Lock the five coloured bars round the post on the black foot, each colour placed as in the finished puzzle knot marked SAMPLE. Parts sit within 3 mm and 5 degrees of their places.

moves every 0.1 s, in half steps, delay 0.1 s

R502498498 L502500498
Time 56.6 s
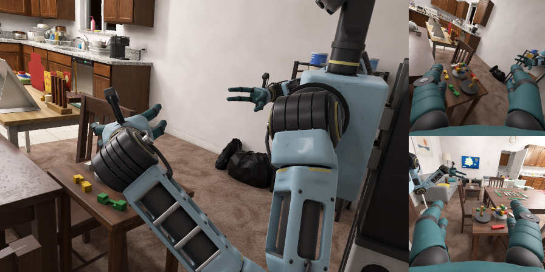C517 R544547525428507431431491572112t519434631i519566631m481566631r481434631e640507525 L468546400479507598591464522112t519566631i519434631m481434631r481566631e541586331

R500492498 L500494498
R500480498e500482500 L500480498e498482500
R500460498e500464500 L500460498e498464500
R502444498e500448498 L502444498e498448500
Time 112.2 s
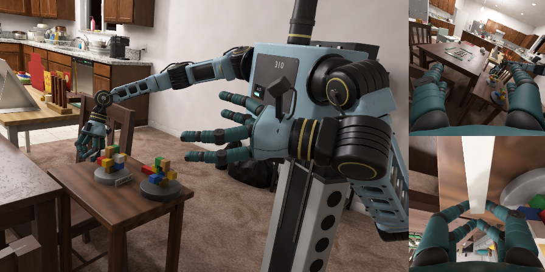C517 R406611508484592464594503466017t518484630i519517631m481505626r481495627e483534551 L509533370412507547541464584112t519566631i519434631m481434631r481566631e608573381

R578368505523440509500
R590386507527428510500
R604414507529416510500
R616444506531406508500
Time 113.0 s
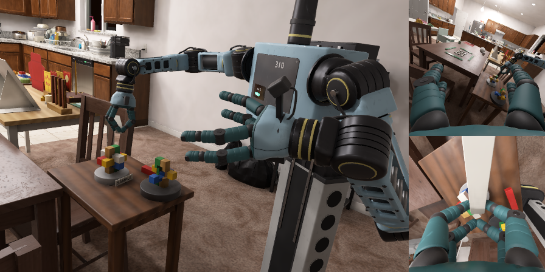C517 R440583510496599486581511557017t518485630i519517631m481505626r481495627e497520571 L509533370412507547541464584112t519566631i519434631m481434631r481566631e608573381

R638500509526382489500
R638500507522382485500
R638500507521384479500
R638500509518384474500
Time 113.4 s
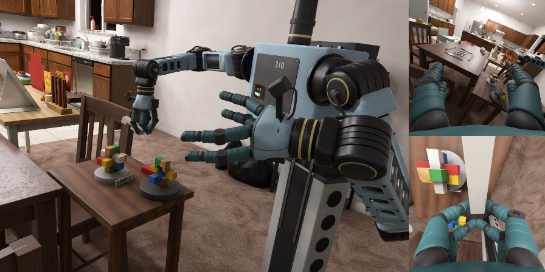C517 R459583512504600499537499593017t518485630i519517631m481505626r481495627e501519574 L509533370412507547541464584112t519566631i519434631m481434631r481566631e608573381

R638504509516386472500
R636518509513388467500
R632536508509392465500e489510490
R621556505507400463500
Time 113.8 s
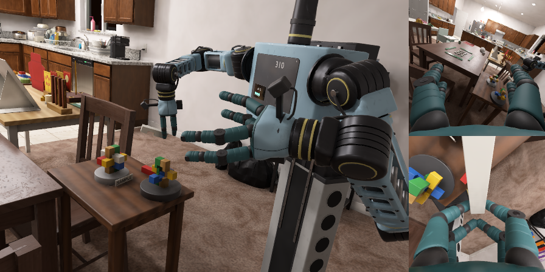C517 R481584514513598515474489596017t518485630i519517631m481505626r481495627e503519576 L509533370412507547541464584112t519566631i519434631m481434631r481566631e608573381

R605572501505410464500
R580576493502428470500
R550566487501450478500
R525548483500472486500
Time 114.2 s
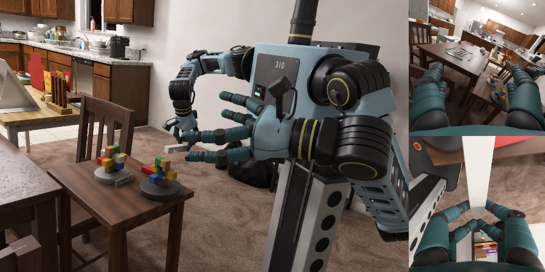C517 R499595514520594527428495569017t518485630i519517631m481505626r481495627e498523572 L509533370412507547541464584112t519566631i519434631m481434631r481566631e608573381

R508528485
R499514490t500522490i500464478
hold
R500502498
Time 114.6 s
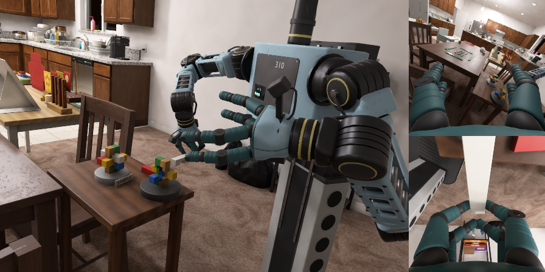C517 R501601512523593530420500560017t518484630i519517631m481505626r481495627e494527568 L509533370412507547541464584112t519566631i519434631m481434631r481566631e608573381

hold
hold
R500500498500498500500
R499502494500498502500
R494502487
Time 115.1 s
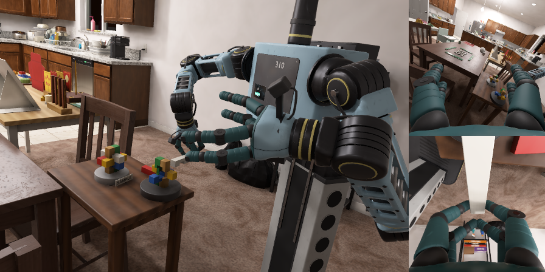C517 R501601511522593530420500560017t518484630i519517631m481505626r481495627e494527567 L509533370412507547541464584112t519566631i519434631m481434631r481566631e608573381

R489504480502498502500
R483504475
R483502475
R487502480500500502500
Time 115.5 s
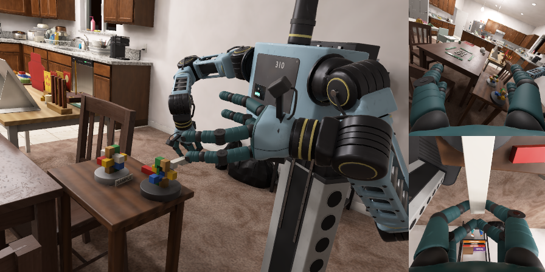C517 R499602508521593531419499559017t518484630i519517631m481505626r481495627e492529564 L509533370412507547541464584112t519566631i519434631m481434631r481566631e608573381

R492500487
R495500493
hold
hold
